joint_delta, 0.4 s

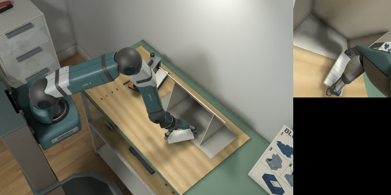R joints 27 63 107 -27 -7, 541 -230 49, -3 -7 -100, 93 -36 0, 96, tips 16 -21 118, 21 113 119, 4 113 121. Torso joints 855. Base. Camera -62 -895 1467, 33 52 -78, 83 -56 -2

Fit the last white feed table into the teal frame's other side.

R498463530506502500t500522506i500485505m500490502 B500500500
